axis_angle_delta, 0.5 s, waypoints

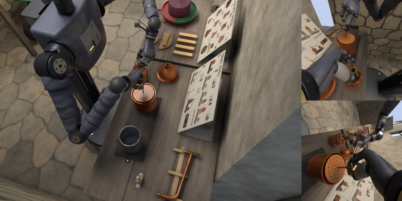R 371 -54 236, 47 19 -86, -37 93 0, 10, tips 15 33 124, 24 59 125, 6 57 125, -10 43 56, -22 42 51. L 281 126 180, -48 -33 -81, -56 83 0, 41, tips 15 -19 124, 24 -74 125, 6 -75 125, -10 -40 66, -21 -40 59. Base. Camera 680 -607 1217, -21 43 -88, 94 34 -6

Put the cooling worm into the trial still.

right position: 0.2 -0.2 -6.5; gripper: 0.0; thumb: 0.2 1.7 -0.6; index: -0.3 -1.3 -0.5; middle: 0.0 -0.6 -0.3; ring: 0.0 0.0 0.0; little: 0.1 0.0 0.1
left position: -0.2 0.3 -3.3; gripper: 3.9; thumb: 0.0 -0.2 0.0; index: 0.0 0.2 0.0; middle: 0.0 0.2 0.0; ring: 0.0 0.0 0.0; little: 0.0 0.0 0.0
base: 0.0 0.0 0.0
